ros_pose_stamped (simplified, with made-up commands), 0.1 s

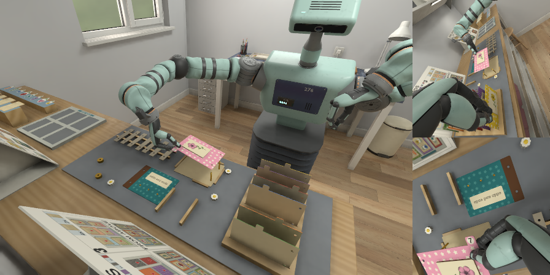R 572 -288 937, -30 88 -37, 22 -31 -92, 0, tips 14 35 103, 17 42 105, 4 41 105. L 384 126 1052, 0 0 -100, -54 84 0, 0, tips 12 -34 104, 18 -42 105, 4 -41 105. Base. Camera 979 37 1345, -72 -38 -58, -48 88 2
right_pose: {position: {x: 0.5720, y: -0.2877, z: 0.9371}, orientation: {x: -0.807, y: -0.180, z: 0.061, w: 0.559}}
right_gripper: {position: 0.0000}
right_thumb: {thumb_x: 0.0135, thumb_y: 0.0345, thumb_z: 0.1033}
right_index: {index_x: 0.0174, index_y: 0.0417, index_z: 0.1049}
right_middle: {middle_x: 0.0038, middle_y: 0.0412, middle_z: 0.1049}
left_pose: {position: {x: 0.3836, y: 0.1256, z: 1.0524}, orientation: {x: 0.279, y: -0.960, z: 0.000, w: 0.002}}
left_gripper: {position: 0.0000}
left_thumb: {thumb_x: 0.0123, thumb_y: -0.0342, thumb_z: 0.1042}
left_index: {index_x: 0.0180, index_y: -0.0420, index_z: 0.1053}
left_middle: {middle_x: 0.0035, middle_y: -0.0408, middle_z: 0.1049}
base: {forward: 0.0000, left: 0.0000, turn_left: 0.000}

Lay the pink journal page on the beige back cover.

right_pose: {position: {x: 0.5668, y: -0.2910, z: 0.9216}, orientation: {x: -0.811, y: -0.136, z: 0.110, w: 0.558}}
right_gripper: {position: 0.0003}
right_thumb: {thumb_x: 0.0157, thumb_y: 0.0646, thumb_z: 0.0861}
right_index: {index_x: 0.0152, index_y: 0.0195, index_z: 0.0910}
right_middle: {middle_x: 0.0044, middle_y: 0.0292, middle_z: 0.0977}
left_pose: {position: {x: 0.3834, y: 0.1256, z: 1.0525}, orientation: {x: 0.279, y: -0.960, z: 0.000, w: 0.002}}
left_thumb: {thumb_x: 0.0133, thumb_y: -0.0382, thumb_z: 0.1030}
left_index: {index_x: 0.0180, index_y: -0.0394, index_z: 0.1043}
left_middle: {middle_x: 0.0036, middle_y: -0.0401, middle_z: 0.1045}
base: {forward: -0.0001, left: 0.0003, turn_left: 0.000}
